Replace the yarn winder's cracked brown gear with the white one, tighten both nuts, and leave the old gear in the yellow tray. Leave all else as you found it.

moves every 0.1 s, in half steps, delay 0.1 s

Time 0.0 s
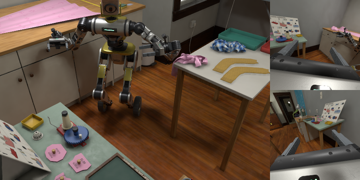C536 R368695633530507405405492470110e368736740 L512673583402507482483509598110e568712651

hold
R500496500 L500496500
R500484500e500484500 L500484500e500484500
R500468500e502468500 L500468500e500468500
R500456500e500456500 L500456500e500456500
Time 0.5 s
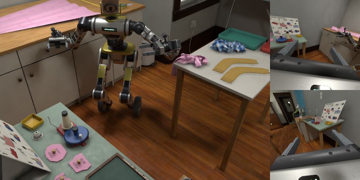C536 R368691633530507405405492470110e367733739 L512669583402507482483509598110e568708651

R500448500e492454498 L500448500e500452498
R500448500e492454496 L500448500e500452496
R500456500e498458498 L500456500e500456500
R500458500e500458500 L500458500e500458500
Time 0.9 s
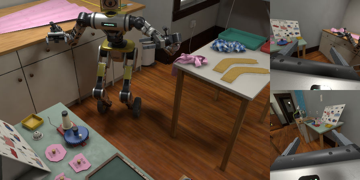C536 R368681633530507405405492470110e366723739 L512658583402507482483509598110e569698650

R500460500e502458502 L500460500e500460502
R500458500e500458500 L500458500e500458500
R500460500e502460500 L500460500e500460500
R500460500e502460500 L500460500e500460500
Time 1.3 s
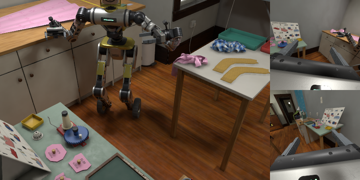C536 R368672633530507405405492470110e366714739 L512649583402507482483509598110e569689650

R500468500e508462504 L500468500e500464504
R500482500e510474504 L500482500e500476504
R500496500 L500496500
hold
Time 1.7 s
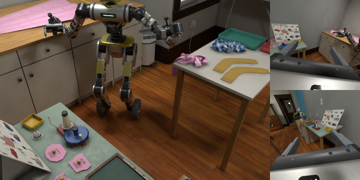C536 R368668633530507405405492470110e368709740 L512645583402507482483509598110e568684651

hold
hold
hold
B503500504
B512500514
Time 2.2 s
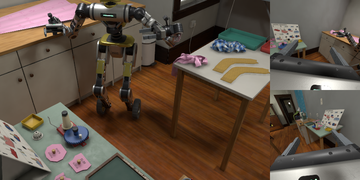C536 R369668633530507405405492470110e368709739 L512645583402507482483509598110e569684651

B524501527
B536501541
R502500496 L502502498 B546502552
B555503562
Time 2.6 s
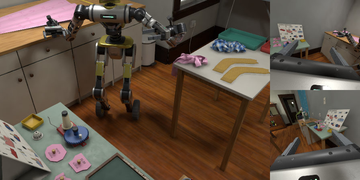C536 R374668614539507408408492461110e363709715 L522645577404507473474509596110e573684650

B561504569
R502500498 L502502498 B564504574
L502500500 B565504575
R502500500 B565505574
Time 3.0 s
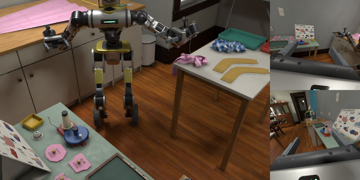C536 R394668572557507418418492443110e362709667 L546645567412507454454509589110e581684648

B562505571
B556504565
B548502556
B539501545
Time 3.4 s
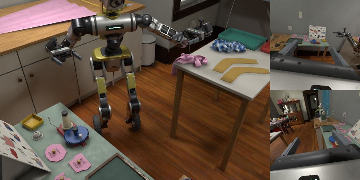C536 R422668535572507431432492427110e370709624 L571645561423507437437509577110e588684648

B528501532
R496498502 B516501519
L496498502 B507500505
L496498500 B509500492
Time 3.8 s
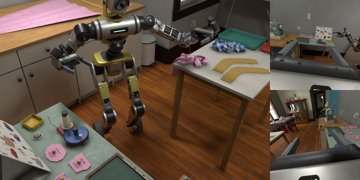C536 R435668522578507438438492422110e374709610 L582645561428507431431509572110e591684648

B521499480
R500502498 B536499470
L500504492 B548498460
B557498453
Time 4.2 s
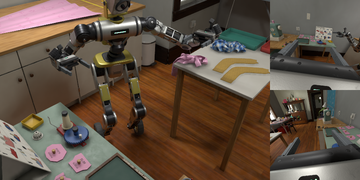C536 R431668515573507433433492426110e377709606 L580645544424507435436509576110e596684625

B562497449
B564497447
R498500500 B563497447
B559497450
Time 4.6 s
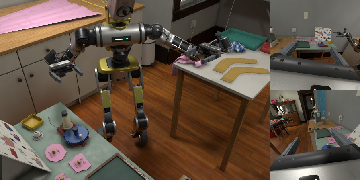C536 R421668497562507422423492437110e382709595 L572645502415507448449509585110e601684580

B552498455
B543498463
B532499472
B520500483
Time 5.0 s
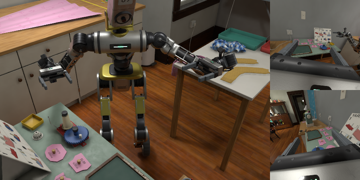C536 R410668484552507415415492447110e384709586 L561645469409507459460509591110e600684547

R502498500 L502498506 B507500492
B500500489
B498500475
R498502502 L498500498 B500500458
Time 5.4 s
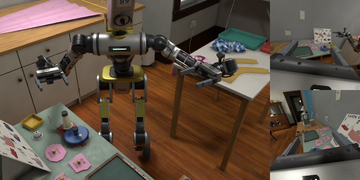C536 R407667484549507413413492451110e384709589 L557645464407507463463509593110e599684540

L498500496 B501500444
B501500435
L498500500 B500500430
L498500500 B500500429
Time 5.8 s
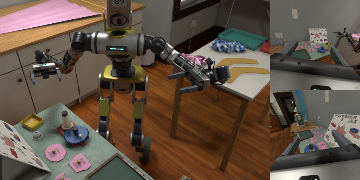C536 R392668498533507406406492466110e388709607 L537645452402507479480509598110e589684519

B500500433
R500500500 B500500440
B500500452
L502500500 B500500466
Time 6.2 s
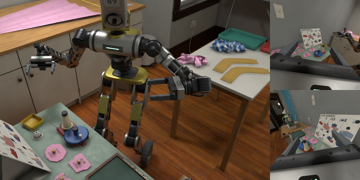C536 R378668516514507401401492485110e395709623 L511645444400507498499509600110e577684500

B500500482
L504500500
R502500498
hold
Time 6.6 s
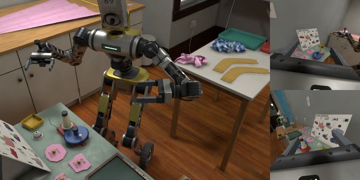C536 R375668521510507401401492490110e397709625 L505645443400507503503509600110e575684497

hold
hold
R502500486500500500460
R504502470504500496460
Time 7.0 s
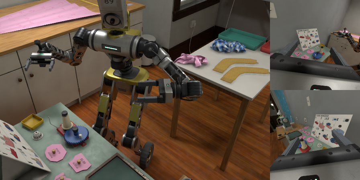C536 R376668521510507401401492490107e396709625 L506645443400507503503509600110e575684497

R510506454516502482460
R517510442530506468476
R523512442542510456500
R524514448548514450500
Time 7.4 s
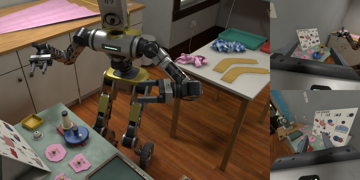C536 R379669510510520403401509492046e378701619 L505645443400507503503509600110e575684497

R524514456548520452500
R524514462546524454500
R522512470538522462500
R516510476530520470500e450412456
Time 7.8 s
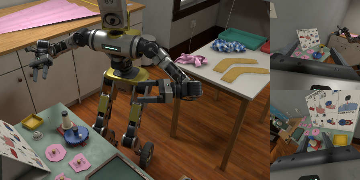C536 R384672501509549413410542515046e359680606 L505645443400507503503509600110e575684497

R514510480526520474500e473460442
R514510482526520476500e491510418
R526512476534524472500e505536376
R534514468542534466500e509518356
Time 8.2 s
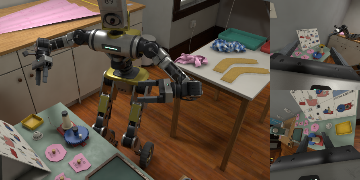C536 R387675497507564424424552537046e355679588 L505645443400507503503509600110e575684497

R540514464546542466500e517494352
R540514468548546470500e517472372
R540514470548550472500e517450392
R540514472548554476500e519436406
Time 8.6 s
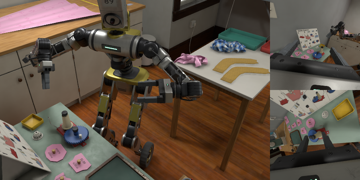C536 R395678489505585448454548575046e359673561 L505645443400507503503509600110e575684497

R542512474548556482500e525430412
R542512474546556486500e533432418
R540512476542554490500e533434434
R536510478538550494500e534436444
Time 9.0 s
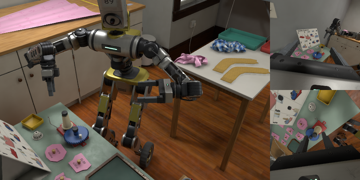C536 R404681484501598480495520598046e365659543 L506645443400507503503509600110e575684497

R534508478528540498500e536446450
R534508478520528500500e534462460 Le500502500
R528506482512516500500e528474470
R518504488e516482484
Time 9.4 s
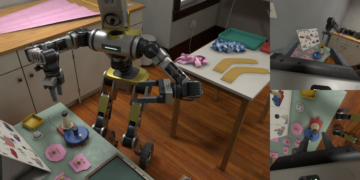C536 R411683479500600500522500598046e372650534 L506645443400507503503509600110e575684497

R510504492e506486494
Re500486502
R502500498
hold
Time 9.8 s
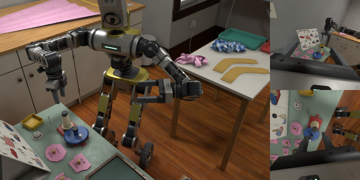C536 R413683478500600500523500597046e373647534 L505645443400507503503509600110e575685497

hold
hold
R504512498e498496502
R506528496e498494502
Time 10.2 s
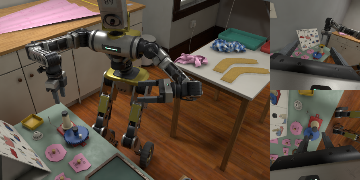C536 R414683477500600500523500597046e373647534 L506645443400507503503509600110e575684497

R506550494
R504566494500502500500
R504570496
R502566500
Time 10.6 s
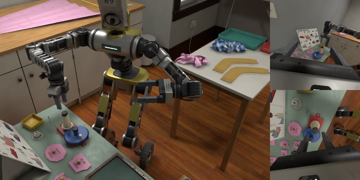C536 R415695476500600500523500597046e373651534 L505645443400507503503509600110e575684497

R500554502
R498538500
R498518500
R500506500
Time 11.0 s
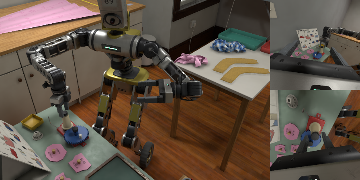C536 R415705476500600500523500597046e372655534 L505645443400507503503509600110e575684497

hold
R500500500500500500460
R500498500500500500460
R500498500500500500460
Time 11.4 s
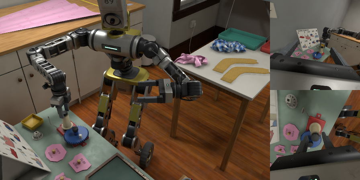C536 R415705477500600500523500597028e372655534 L505645443400507503503509600110e575684497

hold
hold
hold
R500498498500454500500
R500498498500410500500
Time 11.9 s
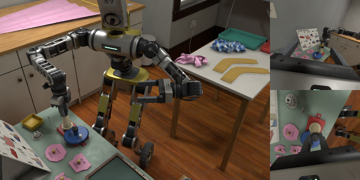C536 R415705477500600500512500599027e372655534 L505645443400507503503509600110e575684497

R500498498500390500500
R500498500500388500500
R500498500500390500500
R500498500500390500500
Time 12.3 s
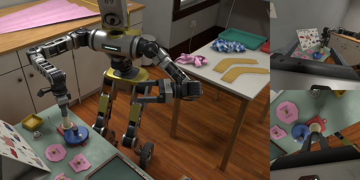C536 R415705476500600500436500577027e372655534 L505645443400507503503509600110e575684497

R500498500500390500500
R500498500500390500500
R500498500500390500500
R500498500500390500500
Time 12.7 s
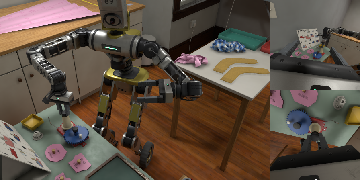C536 R415705476500600500400500507027e372655534 L506645443400507503503509600110e575684497

R500498502500390500500
R498498502500390500500
R498498502500390500500
R498498500500390500500
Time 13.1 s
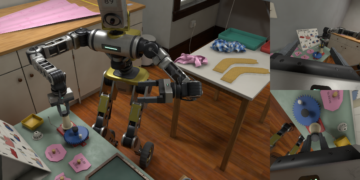C536 R415705476500600500426500432027e372654535 L506645443400507503503509600110e575684497

R498498500500390500500
R498498500500390500500
R498498500500390500500
R498498500500392500500
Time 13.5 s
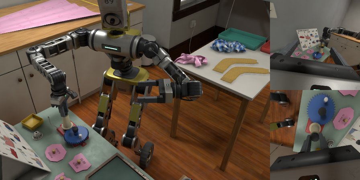C536 R415705477500600500499500400027e372654534 L506645443400507503503509600110e575684497

R496498500500392500500
R496498500500390500500
R496498500500390500500
R498498498500390500500
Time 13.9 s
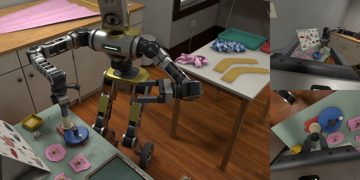C536 R415705477500600500571500430027e372654534 L506645443400507503503509600110e575684497

R498498498500390500500e498490502
R498498498498390500500
R498498498500390500500
R498498498500398500500
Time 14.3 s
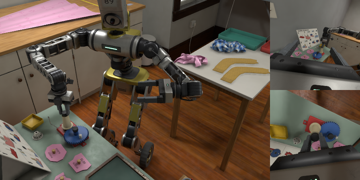C536 R415705477500600501600500503027e372653534 L505645443400507503503509600110e575684497

R498498498498436500500
hold
R498498498500496500500
hold
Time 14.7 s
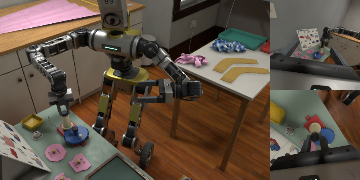C536 R415705477500600500595500532027e372653534 L506645443400507503503509600110e575684497

hold
R498498498500508500515
R498498498500522500509
R500500500500556500500
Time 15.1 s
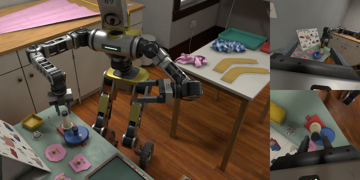C536 R415705476500600500597500526037e372653534 L505645443400507503503509600110e575684497

R502500500500590500500
R502500500500608500500
R500502500500610500500
R500502500500610500500
